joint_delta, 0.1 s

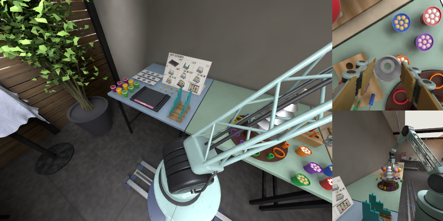R joints 138 36 95 0 48 -100, -574 -542 930, -2 -1 -100, 61 79 -2, 54. Torso joints 14. Base. Camera 21 142 1443, 35 -59 -73, -86 -51 0

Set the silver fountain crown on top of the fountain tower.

R487464506499543501490
